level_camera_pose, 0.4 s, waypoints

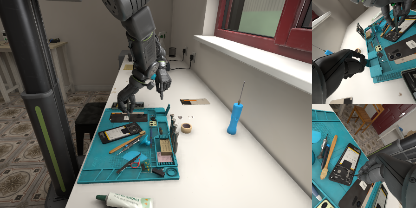R -104 354 629, 10 99 12, -96 12 -25, 1, tips 15 32 105, 19 44 106, 6 48 105, -8 35 51, -18 34 46. L 26 338 781, -6 100 -1, -38 -1 92, 0, tips 28 -65 79, 24 -89 104, 5 -33 54, -8 -32 49, -18 -31 46. Base. Camera 1180, 1 45 89, 100 -2 0
R474588407510599512404512475001t500500500i500500500m500500500r500500500l500500500 L506584445494600499462499592000t500500500i500500500m500500500r500500500l500500500 B500500500

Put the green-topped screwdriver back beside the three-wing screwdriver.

R474589408500599515440512421000t500505498i500498499m499497499l500500499 L507585445494600499462499592000i500497498
